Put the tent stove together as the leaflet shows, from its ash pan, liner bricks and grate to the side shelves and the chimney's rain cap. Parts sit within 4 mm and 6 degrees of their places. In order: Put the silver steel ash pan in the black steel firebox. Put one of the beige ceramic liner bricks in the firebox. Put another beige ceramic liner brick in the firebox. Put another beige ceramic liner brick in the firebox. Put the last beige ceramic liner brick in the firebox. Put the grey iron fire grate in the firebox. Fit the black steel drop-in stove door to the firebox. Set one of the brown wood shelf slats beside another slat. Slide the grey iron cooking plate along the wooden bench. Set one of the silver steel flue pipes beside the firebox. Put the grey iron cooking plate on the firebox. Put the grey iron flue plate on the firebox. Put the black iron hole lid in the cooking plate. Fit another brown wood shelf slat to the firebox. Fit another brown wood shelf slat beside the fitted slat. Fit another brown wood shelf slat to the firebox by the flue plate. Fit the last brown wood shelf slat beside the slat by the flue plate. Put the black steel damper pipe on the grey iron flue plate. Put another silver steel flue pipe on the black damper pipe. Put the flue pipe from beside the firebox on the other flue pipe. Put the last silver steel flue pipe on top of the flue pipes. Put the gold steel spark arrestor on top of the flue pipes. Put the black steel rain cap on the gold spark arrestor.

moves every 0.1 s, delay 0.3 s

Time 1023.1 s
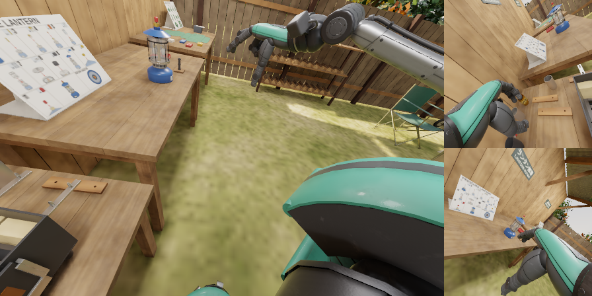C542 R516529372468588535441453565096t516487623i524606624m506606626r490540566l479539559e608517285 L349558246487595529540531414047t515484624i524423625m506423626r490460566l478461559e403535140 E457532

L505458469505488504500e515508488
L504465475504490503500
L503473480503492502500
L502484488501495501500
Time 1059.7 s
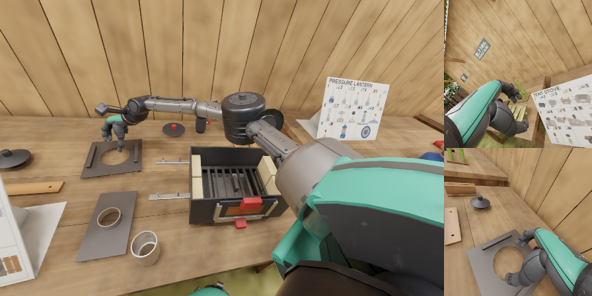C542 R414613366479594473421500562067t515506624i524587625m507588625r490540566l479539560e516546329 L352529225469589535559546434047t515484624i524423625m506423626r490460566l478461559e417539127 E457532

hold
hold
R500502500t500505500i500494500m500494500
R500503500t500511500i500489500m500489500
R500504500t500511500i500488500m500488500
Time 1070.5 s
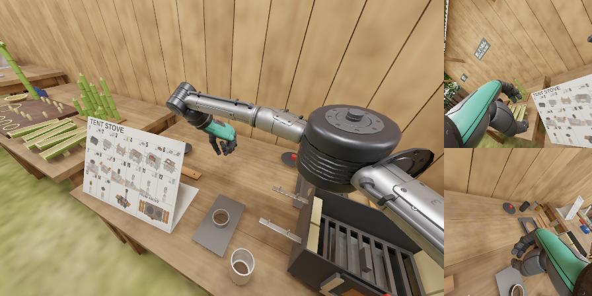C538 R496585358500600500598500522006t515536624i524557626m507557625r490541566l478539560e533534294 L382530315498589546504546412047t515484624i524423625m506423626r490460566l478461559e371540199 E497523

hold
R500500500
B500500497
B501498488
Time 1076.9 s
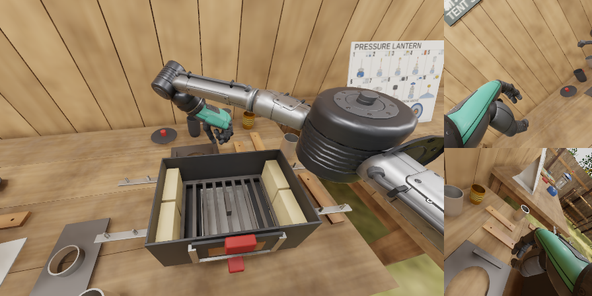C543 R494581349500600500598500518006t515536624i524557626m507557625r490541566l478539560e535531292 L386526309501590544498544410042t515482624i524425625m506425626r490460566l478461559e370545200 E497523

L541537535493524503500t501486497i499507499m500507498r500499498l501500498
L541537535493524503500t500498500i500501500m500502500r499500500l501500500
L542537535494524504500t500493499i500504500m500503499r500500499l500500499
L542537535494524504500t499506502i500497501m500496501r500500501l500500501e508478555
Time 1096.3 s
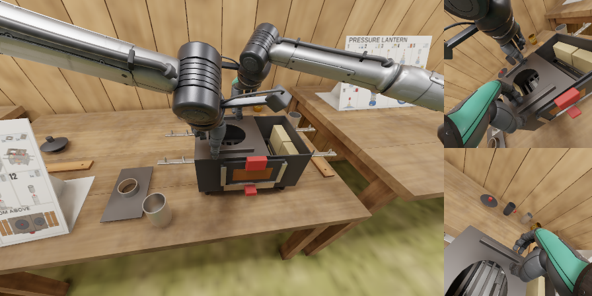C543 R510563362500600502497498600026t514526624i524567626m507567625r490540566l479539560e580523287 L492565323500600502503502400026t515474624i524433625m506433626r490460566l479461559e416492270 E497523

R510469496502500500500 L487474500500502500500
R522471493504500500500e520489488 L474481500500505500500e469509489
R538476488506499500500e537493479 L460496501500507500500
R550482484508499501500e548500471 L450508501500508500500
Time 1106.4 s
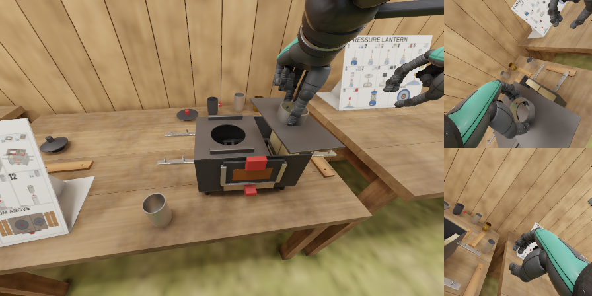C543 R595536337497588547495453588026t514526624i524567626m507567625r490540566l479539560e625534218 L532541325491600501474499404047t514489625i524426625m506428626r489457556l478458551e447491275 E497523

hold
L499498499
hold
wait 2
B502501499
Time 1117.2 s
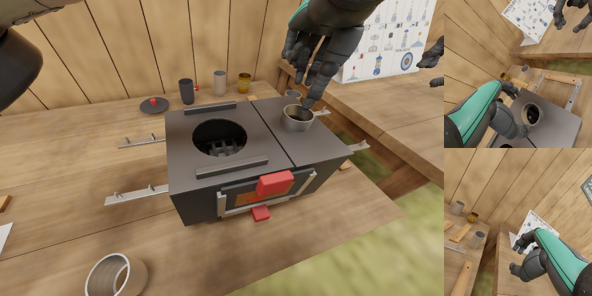C549 R596529327497588547495453588026t514526624i524567626m507567625r490540566l479539560e622514203 L532532315498600501475501403065t515493624i524414626m506413625r490459566l478461559e445509282 E497523

L451514537502499507500
L451521537501500507500
L452522537502500507500e471512499
L452523538502499507500e473509497
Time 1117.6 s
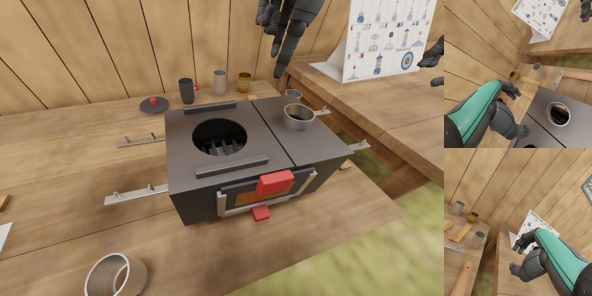C549 R596528327497588547495453588026t514526624i524567626m507567625r490540566l479539560e622514203 L518526326491600504476501403065t515493624i524414626m506413625r490459566l478461559e437506281 E497523

L452523537502499507500
L452524537501499506500
L452523537502499506500
L452523537502499506500
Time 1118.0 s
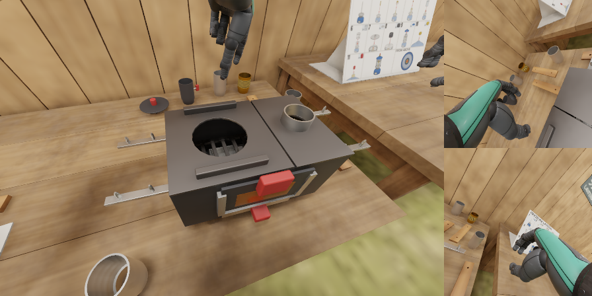C549 R596528327497588547495453588026t514526624i524567626m507567625r490540566l479539560e622514203 L498535341481598505476501403065t515493624i524414626m506413625r490459566l478461559e426511281 E497523

L452523537502500507500
L452524537502500507500e490509498
L452524537502499507500e493508498
L452523537503499507500e496509500
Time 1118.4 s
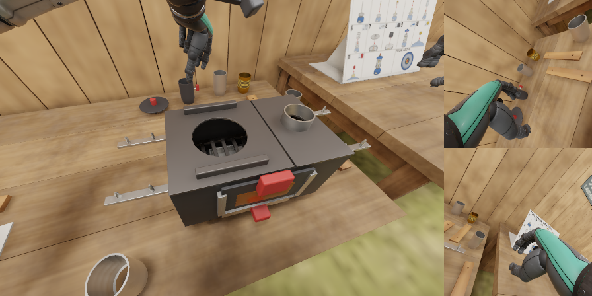C549 R596528327497588547495453588026t514526624i524567626m507567625r490540566l479539560e622514203 L478545357472596507477500403065t515493624i524414626m506413625r490459566l478461559e418516280 E497523

L452523537502499506500e500511501
L453524537502499506500
L455525535502500506500
L461526531502500506500
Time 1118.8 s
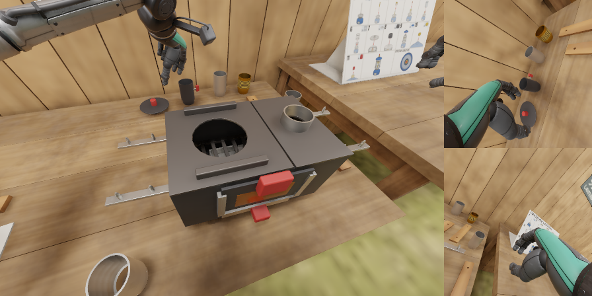C548 R596529327497588547495453588026t514526624i524567626m507567625r490540566l479539560e622514203 L457555372463593508478500402065t515493624i524414626m506413625r490459566l478461559e415521280 E497523

L466526527503500505500
L477527519502500504500
L485526512502500503500
L494516506
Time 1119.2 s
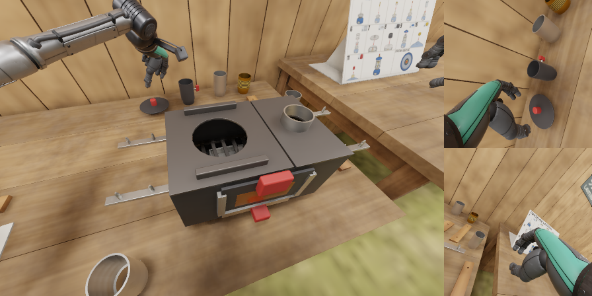C549 R596529327497588547495453588026t514526624i524567626m507567625r490540566l479539560e622514203 L438566386455589509479499402065t515493624i524414626m506413625r490459566l478461559e419526282 E497523

hold
L501499501
hold
hold
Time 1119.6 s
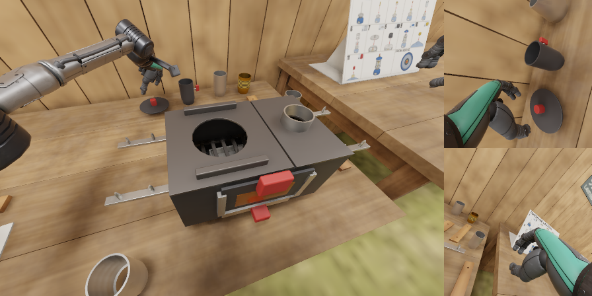C549 R596529327497588547495453588026t514526624i524567626m507567625r490540566l479539560e622514203 L431575392451587510479500402065t515493624i524414626m506413625r490459566l478461559e423531283 E497523

L498511500t500496500i499502500m500503500
L495522500500499500500t500490500i499508500m500508500
L495529500t500487500i500511500m500512500
L498528501t500498500i500500499m500501500
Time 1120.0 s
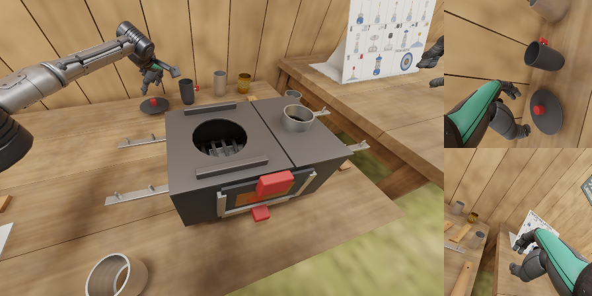C549 R596529327497588547495453588026t514526624i524567626m507567625r490540566l479539560e622514203 L431575392451587511479500402065t515493624i524414626m506413625r490459566l478461559e423531283 E497523

L500523500t501490499i500504499m500505499r500500499l500500499
L500516500t500500501i500503500m500502500r500501501l501500500
L501508499t500497500m500505500
Lt500498500i500501500m500501500r500500501
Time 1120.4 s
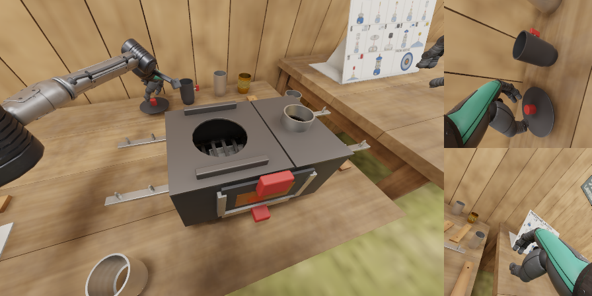C549 R596529327497588547495453588026t514526624i524567626m507567625r490540566l479539560e622514203 L430586392451587510479500402046t515483624i524422625m506422625r490459566l478461559e424536283 E497523

Lt501482496i499508499m500508498r500499498l500500499
Lt503470491i499514497m500513496r500500497l500500497
Lt502476493m500512497r500500497
Lt501489497i500505499m500505499r500500497l501500497
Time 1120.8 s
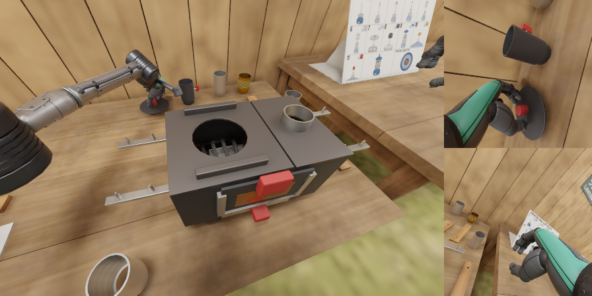C548 R596529327497588547495453588026t514526624i524567626m507567625r490540566l479539560e622514203 L430590393451587511479500402040t515480624i523425625m506425625r490460566l479461559e425538283 E497523

Lt500498500m500500501r500500497
Lt500496500i500507499m500500501r500500497l501499498
L500499500t500495499m500502500r500500497l500500498
Lt500493499l500500498
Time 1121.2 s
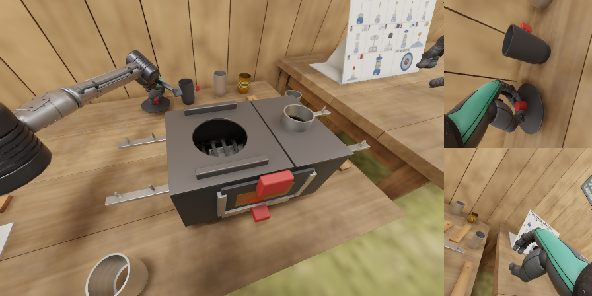C549 R596529327497588547495453588026t514526624i524567626m507567625r490540566l479539560e622514203 L430590392451587510479500402015t516464621i523432624m506437622r490460563l479461556e425538283 E497523

Lt500495499i499506499m500502500r500499497l500500498
L500499500t500493498i499507499m500502500l500499498
Lr500499498
Lt501491498i499508499m500503500r500499498l500499499
Lt501491497i499508498l500499499
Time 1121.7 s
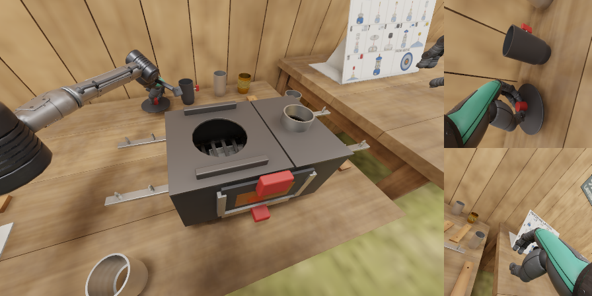C549 R596529327497588547495453588026t514526624i524567626m507567625r490540566l479539560e622514203 L430590392451587510479500402015t516465623i524433625m506437623r490460559l479460553e425538283 E497523

Li499509498r500499499
Lt501490497m500503499r499498499
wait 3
L500499500
L500496500
L500493499
L500486499t501488496i499511497m500503499e497490500
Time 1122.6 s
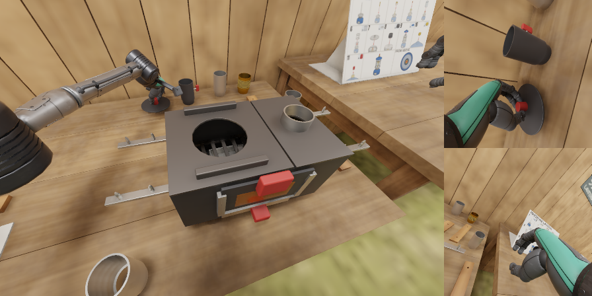C549 R596529327497588547495453588026t514526624i524567626m507567625r490540566l479539560e622514203 L430590393451587511479500402014t516465623i524433625m506438624r489457556l478458551e425538283 E497523

L500478499t501486495i498512497m500504499e496486500
L503470496t502484494i498513496m500504498
L507468491m500504498
L512466484500501500500t500494498i500504499m500504498
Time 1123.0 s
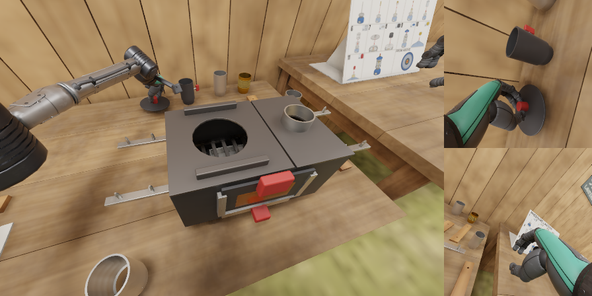C549 R596529327497588547495453588026t514526624i524567626m507567625r490540566l479539560e622514203 L430587392451587510479500402012t516464623i524434625m506440623r489457556l478458551e424536283 E497523

L515464479t498513506i501495503m501496504r501503510l501503509
L511475484t498510506i501498503m500498504
L505490493t499506504i501500502m500500503
Lt500497501i501505500m500504500r500500503
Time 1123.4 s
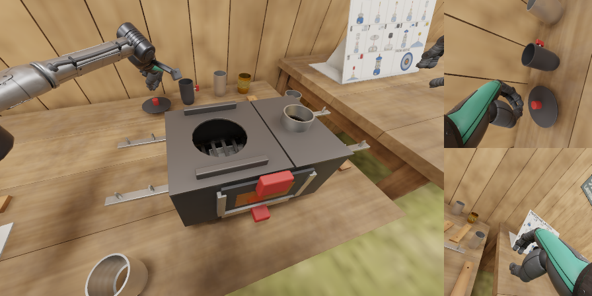C549 R596529327497588547495453588026t514526624i524567626m507567625r490540566l479539560e622514203 L433574388451587511479501402000t517453619i523443623m506445622r490457556l478459551e419530282 E497523

L500501500t500495500i500506500m500505500
Lt500496500i500506500m500505500
Lt500498499m500501499
Lt501490497i499505498m500504498r500500499l500499499 B501499500
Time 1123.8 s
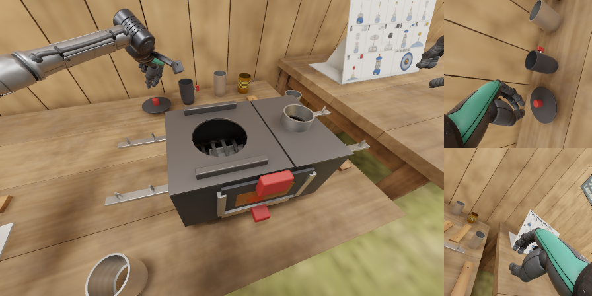C549 R596529327497588547495453588026t514526624i524567626m507567625r490540566l479539560e622514203 L435569385451587511479501402001t515460625i524443626m506444625r490460566l479461560e415527280 E497523

Lt502482493i498508496m499508496r500500497l501500497 B506493500
Lt502479491i497509495m499509495l501500497 B514485501
Lt501489496i498505498m500505498r500500497l501500497 B521478501
Lt500498500i500501500m501500500r500500497l501500497 B522477501
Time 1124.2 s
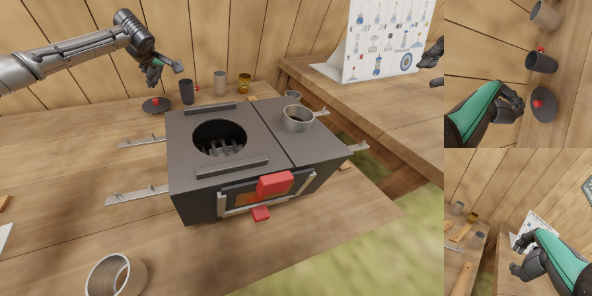C548 R596529327497588547495453588026t514526624i524567626m507567625r490540566l479539560e622515203 L435569385451587511479501402000t515456624i524448625m506447625r490460566l479461559e415527280 E497523

Lt500499499i500501500l500500498 B518482501
Lr500499497l500499498 B509491501
Lm499501499r499499499
Lr499499499l500499500
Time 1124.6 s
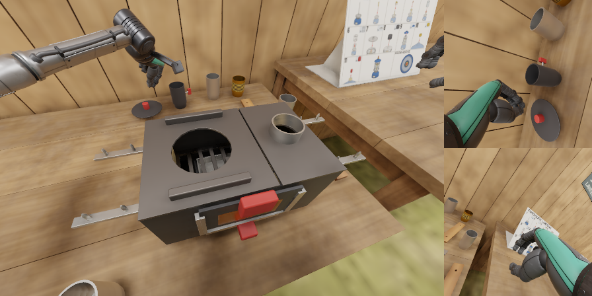C549 R596529327497588547495453588026t514526624i524567626m507567625r490540566l479539560e621514202 L435570385451587511479500402000t515455624i524447626m506447625r491460561l480461555e414527279 E497523

hold
Lm500501500r500499500
hold
hold
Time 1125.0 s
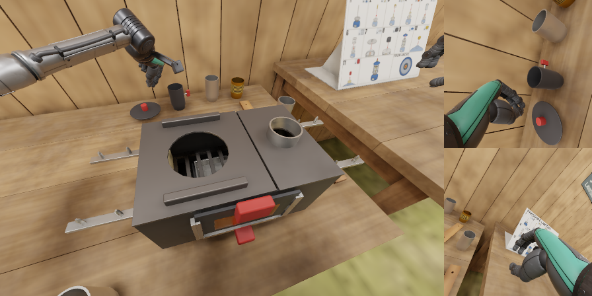C548 R596528327497588547495453588026t514526624i524567626m507567625r490540566l479539560e623515204 L435569385451587511479501402000t515455623i524447626m506447625r490459560l479460554e416528281 E497523

hold
hold
Lm500502499
hold
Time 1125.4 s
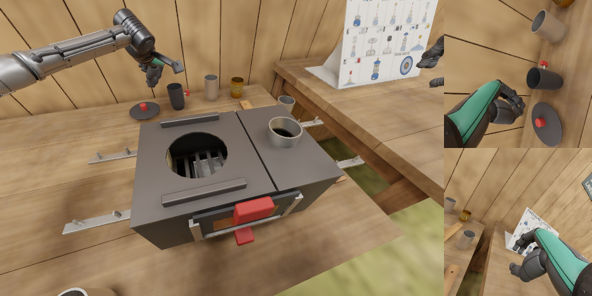C549 R596529327497588547495453588026t514526624i524567626m507567625r490540566l479539560e622514203 L435569385451587511479500402000t515455623i524447626m506447625r490458560l479460554e415527280 E497523

L497500500500498498500t500499500i500501499m501500500r500500501l500500501
L492500499499492492500t500508501i500493500m501492500r500500502l500500502
L485502499498486486500t500519501i502484500m500485500r500502504
L480503499498481481500t499523501i501483501m500481501r500502504l500500502
L476505498499479479500t500517500i500487500
L475506497501478477500i499493500m500493500r500500502l500500502
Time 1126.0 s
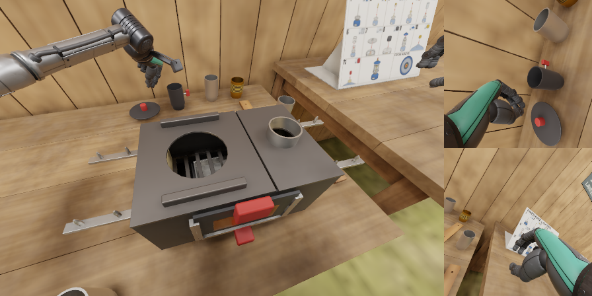C549 R596529327497588547495453588026t514526624i524567626m507567625r490540566l479539560e622514203 L434570385455589508483501401000t515457624i524446625m506446625r490459561l479460555e415528280 E497523

L478508497502479479500
L484509498503482482500
L491508499503487488500l500501501
hold
